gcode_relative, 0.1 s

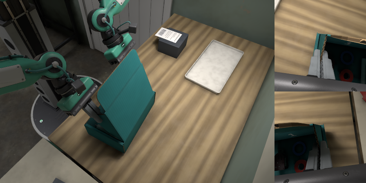R 565 -219 955, 60 4 -80, 5 -100 -1, 3. L 553 5 955, 59 4 -81, 7 -100 1, 3. Base. Camera 829 -411 1502, -32 50 -81, 85 53 -1

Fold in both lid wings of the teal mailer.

T1 G91 G1 X-5.0 Y-1.0 Z-5.7 A0.2 B-3.8 C0.1 S4.1
T2 G91 G1 X-5.3 Y0.0 Z-6.4 A0.1 B-3.4 C0.0 S4.1
